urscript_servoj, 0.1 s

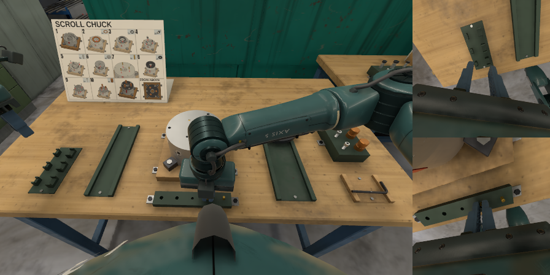R joints 87 14 -102 114 -98 80 -76, 319 4 893, 0 -1 -100, -6 -100 1, 5. L joints 81 79 -69 101 -90 101 -8, 409 443 1027, 1 0 -100, -49 -87 -1, 29. Torso joints 403. Base. Head 2 47. Camera 109 2 1330, 68 2 -73, 3 -100 0
servoj([1.5183, 0.2503, -1.7786, 1.9898, -1.7029, 1.3996, -1.3242]) # right
rq_move(242) # right
servoj([1.4149, 1.3868, -1.2109, 1.7607, -1.5665, 1.7679, -0.1449]) # left
rq_move(188) # left
set_torso([0.403])
set_base([0.000, 0.000, 0.0000])
set_head([0.0280, 0.8201])

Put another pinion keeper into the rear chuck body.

rq_move(255) # right
